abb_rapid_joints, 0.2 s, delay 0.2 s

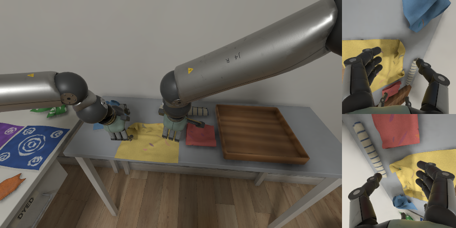R joints 126 -2 -128 101 -50 -3 22, 604 33 92, 53 4 -85, -84 20 -51, 79, tips 0 -49 145, 23 48 147, 0 47 147, -23 48 147. L joints 111 54 -113 121 -58 -24 -27, 596 229 84, 59 -8 -81, 81 4 58, 79, tips 0 49 145, 23 -47 147, 0 -48 147, -23 -47 147. Torso joints 615. Base. Camera 139 10 551, 75 7 -65, 9 -100 0
T_ROB_R: MoveAbsJ [125.8,-1.8,-128.0,100.8,-49.7,-3.2,21.8], vmax, fine, tool0;
T_ROB_R: g_MoveTo 79.1;
T_ROB_R: Set_thumb [0.0,-49.4,145.0];
T_ROB_R: Set_index [23.0,47.5,146.6];
T_ROB_R: Set_middle [0.0,47.4,146.6];
T_ROB_R: Set_ring [-23.0,47.5,146.8];
T_ROB_L: MoveAbsJ [110.6,53.8,-113.2,121.0,-58.5,-23.6,-26.6], vmax, fine, tool0;
T_ROB_L: g_MoveTo 79.2;
T_ROB_L: Set_thumb [0.0,49.1,144.8];
T_ROB_L: Set_index [23.0,-47.3,147.0];
T_ROB_L: Set_middle [0.0,-47.7,146.7];
T_ROB_L: Set_ring [-23.0,-47.4,147.1];
Set_torso [615.3];
Set_base [0.0,0.0,0.0];

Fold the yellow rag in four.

T_ROB_R: MoveAbsJ [124.6,-2.6,-129.4,107.6,-48.9,-15.5,19.0], vmax, fine, tool0;
T_ROB_R: g_MoveTo 79.8;
T_ROB_R: Set_thumb [0.0,-50.0,144.9];
T_ROB_R: Set_index [23.0,47.3,146.6];
T_ROB_R: Set_middle [0.0,47.1,146.6];
T_ROB_R: Set_ring [-23.0,47.2,146.8];
T_ROB_L: MoveAbsJ [107.7,55.3,-114.6,124.1,-55.5,-29.7,-27.0], vmax, fine, tool0;
T_ROB_L: g_MoveTo 79.6;
T_ROB_L: Set_thumb [0.0,48.8,144.8];
T_ROB_L: Set_index [23.0,-47.1,146.9];
T_ROB_L: Set_middle [0.0,-47.3,146.7];
T_ROB_L: Set_ring [-23.0,-47.0,147.0];
Set_base [0.2,-0.1,0.0];
